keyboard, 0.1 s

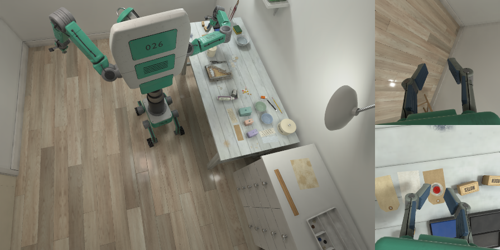R 302 1356 1588, -31 95 3, 10 0 100, 28. L -934 1249 1142, -54 76 35, -65 -65 41, 40. Base. Camera 1441, 7 92 38, 100 -7 0

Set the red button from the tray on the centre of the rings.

R> a2 r9 s4 z40
